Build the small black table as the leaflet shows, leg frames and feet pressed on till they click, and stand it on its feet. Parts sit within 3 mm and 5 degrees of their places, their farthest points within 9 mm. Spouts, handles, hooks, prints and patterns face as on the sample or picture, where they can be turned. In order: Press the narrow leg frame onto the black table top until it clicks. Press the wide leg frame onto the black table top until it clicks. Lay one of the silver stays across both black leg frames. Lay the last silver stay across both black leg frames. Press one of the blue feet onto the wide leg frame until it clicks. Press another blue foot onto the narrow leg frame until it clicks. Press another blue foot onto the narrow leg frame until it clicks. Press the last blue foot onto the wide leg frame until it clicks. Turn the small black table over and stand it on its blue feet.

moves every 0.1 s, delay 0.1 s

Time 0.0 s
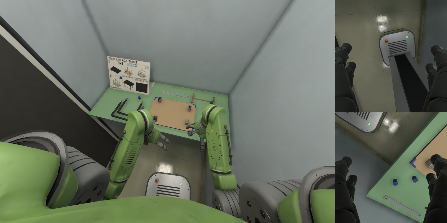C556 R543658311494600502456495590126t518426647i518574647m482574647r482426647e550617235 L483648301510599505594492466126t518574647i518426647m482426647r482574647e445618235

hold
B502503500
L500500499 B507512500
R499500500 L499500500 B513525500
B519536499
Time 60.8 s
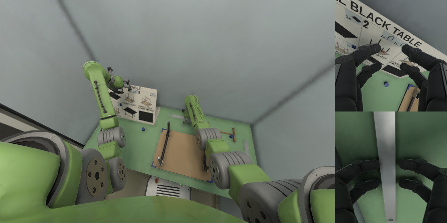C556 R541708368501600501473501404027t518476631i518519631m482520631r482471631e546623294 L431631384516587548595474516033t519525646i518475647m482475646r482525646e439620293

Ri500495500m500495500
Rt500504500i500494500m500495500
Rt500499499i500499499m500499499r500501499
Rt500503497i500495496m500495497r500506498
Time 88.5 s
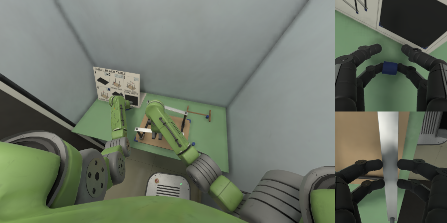C556 R487664321500600502487502401021t519480631i518517631m482517630r482481631e533616259 L416690392491586549598499519032t519524646i518476646m482483645r482517645e442635287

R501495499t500493500i500509500m500509500r500493500 L526449492500507500500
R502488499 L531451491499507500500
R506478500501500500500 L535454490499507500500e508499501
R512471502502500499500 L538456489500508500500
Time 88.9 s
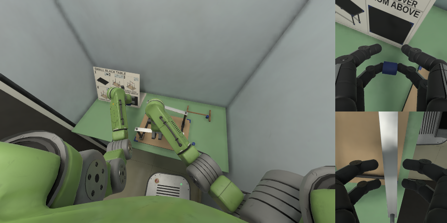C556 R487660321500600502487502401037t519473631i518526631m482526630r482474631e533615260 L427669389495586550599500510032t519524646i518476646m482483645r482517645e445634284

R525470506504500499500 L540458488500508500500
R537472510506500498500 L542460488499508500500
R546477512507500498500 L545464487499508500500
R551482514508500498500 L547468487499507499500
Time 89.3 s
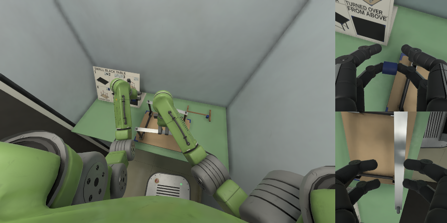C556 R499648325502600509487509401038t519473631i518527631m482527630r482473631e537611258 L444651384500586551600500499032t519524646i518476646m482483645r482517645e449633284

R554486515508500497500e515510494 L546479487499507499500
R555487515508501497500 L541490488500507500500
R554489515508501497500 L530500491500505500500
R554489515508500497500 L518502494500503499500
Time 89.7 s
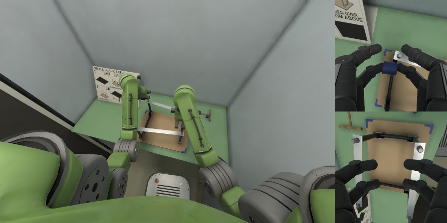C556 R522640332504598520487521403038t519473631i518527631m482527630r482473631e543613255 L461643379505586550599501489032t519524646i518476646m482483645r482517645e454631283

R554491515508500496500 L508503496
R553490515508500497500
R554490515508500497500
R554491515508500497500
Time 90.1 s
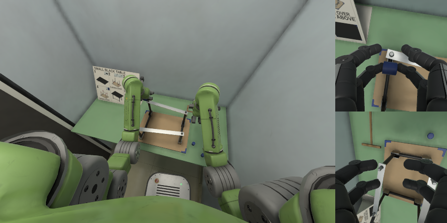C556 R545636339508595531488532406038t519473631i518527631m482527630r482473631e548617254 L465644378507586550599500488032t519524646i518476646m482483645r482517645e455631282

R554490515509500497500
R554490515509501497500
R551490514508501497500
R545490513507500497500
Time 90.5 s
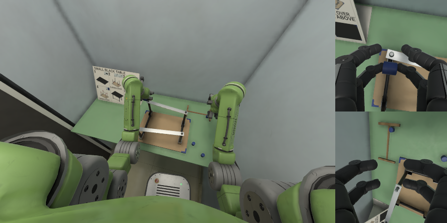C556 R568632345511590542489543410038t519473631i518527631m482527630r482473631e552621256 L465644378507586550599499487032t519524646i518476646m482483645r482517645e455631282

R533492510505500497500
R520495506504500498500
R509497502
hold
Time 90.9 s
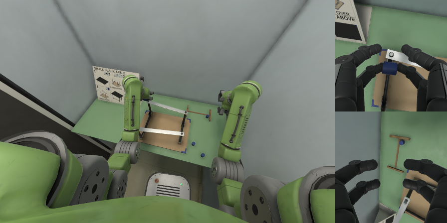C556 R580630349513587548491549413038t519473631i518527631m482527630r482473631e556622260 L464644378507586550599500488032t519524646i518476646m482483645r482517645e455631282

hold
hold
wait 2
L500500499
hold
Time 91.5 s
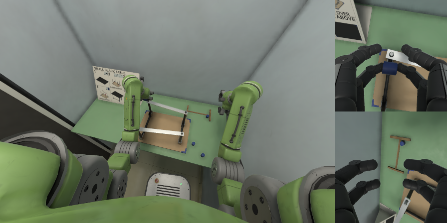C556 R581630349513587548491549414038t519473631i518527631m482527630r482473631e556622260 L465644378507586550599500488032t519524646i518476646m482483645r482517645e455631282

R500499499 L499500499
hold
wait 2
L495503498499498500500
L489509495498496500500
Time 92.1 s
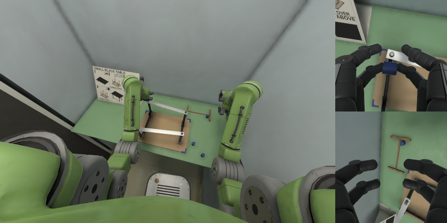C556 R581630349513587548491549414038t519473631i518527631m482527630r482473631e556622260 L464644378507586550599500488032t519524646i518476646m482483645r482517645e455631282

L478518491497491499500
L469525488495487498500
L462530485494485498500
L458532484494484499500
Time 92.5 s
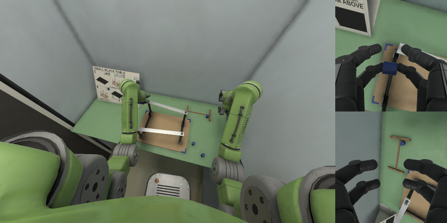C556 R581630349513587548491549414038t519473631i518527631m482527630r482473631e556622260 L456652375502589546600498500032t519524646i518476646m482483645r482517645e453633279

Re501503504 L457533484493484499500e496503493
L458533484493483498500
L458534484494483498500
L458534484494483499500
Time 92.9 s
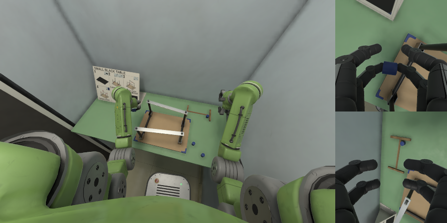C556 R581629350513587548491550414038t519473631i518527631m482527630r482473631e557623261 L437666369495593536597496524032t519524646i518476646m482483645r482517645e449635274

L458534485493483499500
L461536485493484499500
L466537487494485499500
L471535489495486499500
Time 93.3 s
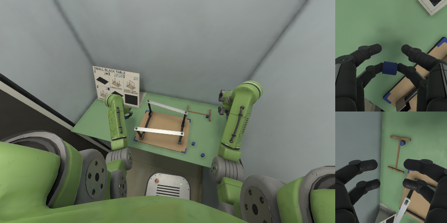C556 R581630350513587548491549414038t519473631i518527631m482527630r482473631e557623261 L420681363490596525588497547032t519524646i518476646m482483645r482517645e446636274

L481526493496489499500
L489516496498493500500
L496506498
hold
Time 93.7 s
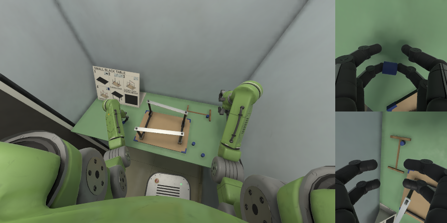C556 R581630349513587548491549414038t519473631i518527631m482527630r482473631e557623261 L410693359488598517579499561032t519524646i518476646m482483645r482517645e443636276

L501499498
hold
L500500499
L500501500
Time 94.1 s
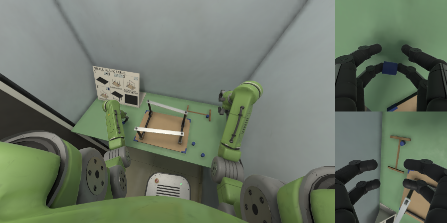C556 R581630349513587548491549414038t519473631i518527631m482527630r482473631e557623261 L410694359487598517579500561032t519524646i518476646m482483645r482517645e443637276

L500503499
L501507499
L501511499
L500512499
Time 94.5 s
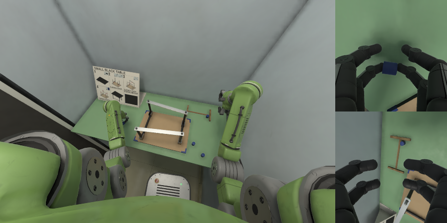C556 R581630349513587548491549414038t519473631i518527631m482527630r482473631e557623261 L410696359488598517579500561032t519524646i518476646m482483645r482517645e443637275

L500511499
L500508499
L500505500
hold
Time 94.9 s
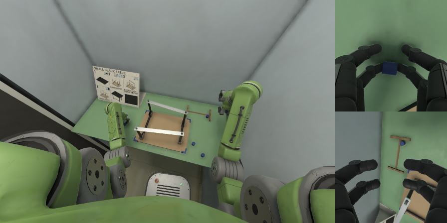C556 R581630349513587548491549414038t519473631i518527631m482527630r482473631e557623261 L410701359488598517579500561032t519524646i518476646m482483645r482517645e443638275

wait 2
Lm500508497r500492497
Lm500501500r500499500
Lt500501500i500499500m500499500r500501500
Lt500502500i500498500m500498500r500501500
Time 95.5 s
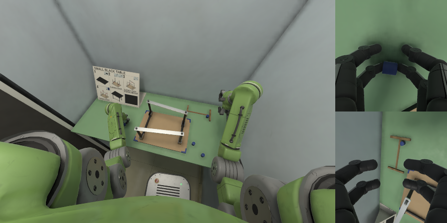C556 R581630349513587548491549414038t519473631i518527631m482527630r482473631e557623261 L410701359487598517579500561032t519524646i518476646m482483645r482518645e443638276

Lt500503500i500497500m500498500r500502500
Lt500504500i500496500m500497500r500503500
L500494499t500504500i500496500m500491501r500508501
L500487499t500502500m500489501r500508501
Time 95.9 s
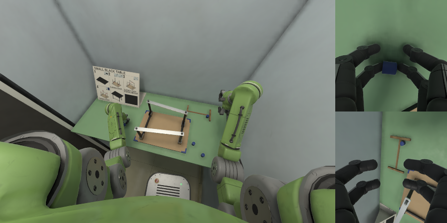C556 R581630349513587548491549414038t519473631i518527631m482527630r482473631e557623261 L410701359487598517579500561038t519527646i518474646m482480645r482520645e443638276

L500478499m500489501r500507501
L500472499m500491501
L501476499
L500483499r500502500
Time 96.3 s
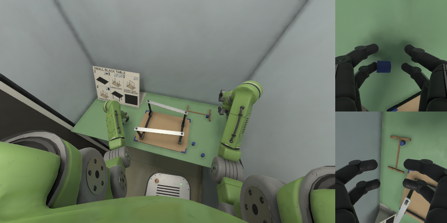C556 R581630349514587548491549414038t519473631i518527631m482527630r482473631e557623261 L410693359487598517579499561042t519529646i518471646m482468647r482528646e443637275

L500491499m500499500
Lm500501500
Lm500502499
Lm500503499
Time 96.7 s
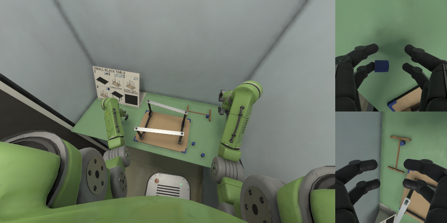C556 R581630350513587548491549414038t519473631i518527631m482527630r482473631e557623261 L410689359487598517579500561042t519529646i518471646m482465647r482530646e443636276

Lm500504500
hold
Lm500503500
hold
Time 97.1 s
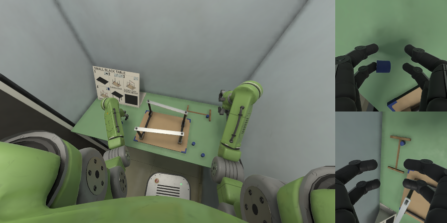C556 R581630349513587548491549414038t519473631i518527631m482527630r482473631e557623261 L410689359487598517579500561042t519529646i518471646m482469647r482530646e443636276

Lm500502500
hold
hold
hold
L500502499
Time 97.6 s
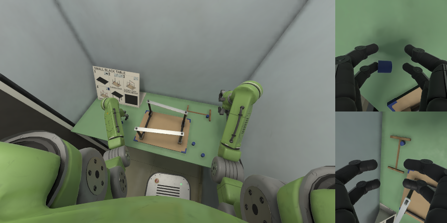C556 R581630349513587548491549414038t519473631i518527631m482527630r482473631e557623261 L410689359487598517579500561042t519529646i518471646m482471647r482530646e443636276

L500507499
L500514499
L500520499m500499500
L501522499
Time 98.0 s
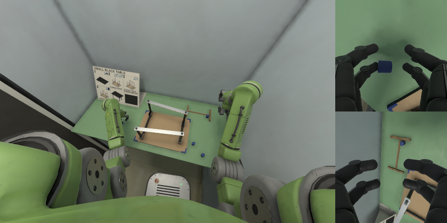C556 R581630350513587548491549414038t519473631i518527631m482527630r482473631e557623261 L410692359487598517579500561042t519529646i518471646m482471647r482530646e443636276

L500520499500500500500
L501516499
L500509499
L500505499
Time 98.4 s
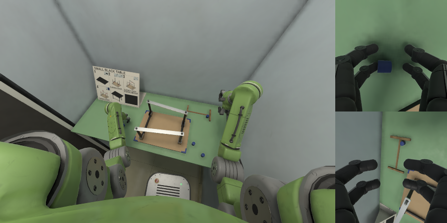C556 R581630349513587548491549414038t519473631i518527631m482527630r482473631e557623261 L410701359488598516579500561042t519529646i518471646m482471647r482530646e443637276

L500502499
hold
hold
Lt500506500i500494500m500493500r500506500
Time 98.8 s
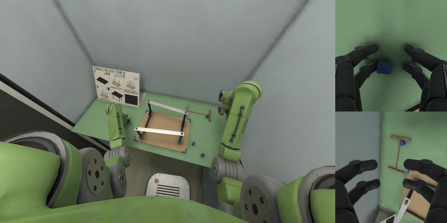C556 R581630350513587548491549414038t519473631i518527631m482527630r482473631e557623261 L410703359488598516579500561042t519529646i518471646m482471647r482530646e443637276

Lt500512500i500488500m500486500r500511500
L500500498t500514500i500486500m500484500r500513500
Lt500509500m500489500
Lm500493500
